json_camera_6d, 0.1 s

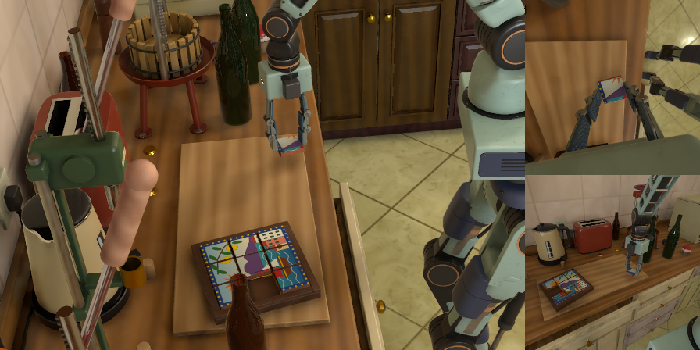R 55 -81 1738, 6 78 62, 95 -23 20, 51. Base. Camera 1100, -7 -78 -62
{"arm": {"position": [0.055, -0.081, 1.738], "rotation": [-0.299, -0.581, 0.757, 0.952, -0.234, 0.196], "gripper": 0.051}, "base": [0.000, 0.000, 0.000]}

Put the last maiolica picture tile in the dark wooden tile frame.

{"arm": {"position": [0.047, -0.070, 1.698], "rotation": [-0.437, -0.546, 0.715, 0.897, -0.324, 0.300], "gripper": 0.044}, "base": [0.000, 0.000, 0.000]}
